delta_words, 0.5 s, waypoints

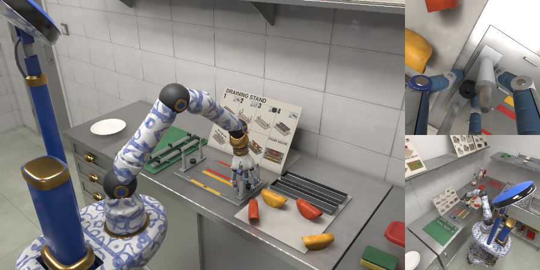R 141 878 1192, 14 98 -12, -73 19 66, 39, tips 0 -25 146, 22 13 146, -23 21 148. Base. Camera 1816, -2 47 88, 100 4 0

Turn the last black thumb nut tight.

R right 10 down 4 away 32 tipaway 0 close 15t500499500i501499500m500492499 B500500499
